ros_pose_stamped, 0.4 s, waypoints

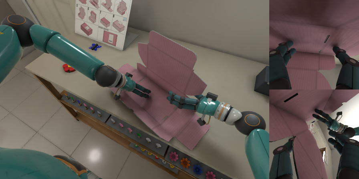R 549 -136 861, 21 95 -23, -87 29 40, 80, tips 0 -49 149, 12 48 147, -12 48 146. L 555 47 781, 57 -20 -80, 28 96 -5, 107, tips 0 62 146, 12 -65 146, -12 -60 146. Base. Camera 206 -155 1320, 49 31 -81, 48 -87 -4
right_pose: {position: {x: 0.5487, y: -0.1363, z: 0.8612}, orientation: {x: -0.350, y: 0.700, z: 0.483, w: 0.393}}
right_gripper: {position: 0.0800}
right_thumb: {thumb_x: 0.0000, thumb_y: -0.0494, thumb_z: 0.1487}
right_index: {index_x: 0.0115, index_y: 0.0477, index_z: 0.1466}
right_middle: {middle_x: -0.0115, middle_y: 0.0476, middle_z: 0.1464}
left_pose: {position: {x: 0.5548, y: 0.0465, z: 0.7813}, orientation: {x: 0.125, y: 0.940, z: -0.066, w: 0.310}}
left_gripper: {position: 0.1069}
left_thumb: {thumb_x: 0.0000, thumb_y: 0.0616, thumb_z: 0.1456}
left_index: {index_x: 0.0115, index_y: -0.0645, index_z: 0.1462}
left_middle: {middle_x: -0.0115, middle_y: -0.0602, middle_z: 0.1464}
base: {forward: 0.0000, left: 0.0000, turn_left: 0.000}

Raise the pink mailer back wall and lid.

right_pose: {position: {x: 0.5786, y: -0.1749, z: 0.8583}, orientation: {x: -0.228, y: 0.761, z: 0.513, w: 0.325}}
right_gripper: {position: 0.0789}
right_thumb: {thumb_x: 0.0000, thumb_y: -0.0481, thumb_z: 0.1456}
right_index: {index_x: 0.0115, index_y: 0.0478, index_z: 0.1470}
right_middle: {middle_x: -0.0115, middle_y: 0.0477, middle_z: 0.1467}
left_pose: {position: {x: 0.5725, y: 0.0458, z: 0.7761}, orientation: {x: 0.154, y: 0.968, z: -0.050, w: 0.193}}
left_gripper: {position: 0.1027}
left_thumb: {thumb_x: 0.0000, thumb_y: 0.0592, thumb_z: 0.1470}
left_index: {index_x: 0.0115, index_y: -0.0602, index_z: 0.1467}
left_middle: {middle_x: -0.0115, middle_y: -0.0605, middle_z: 0.1464}
base: {forward: 0.0007, left: 0.0004, turn_left: -0.001}
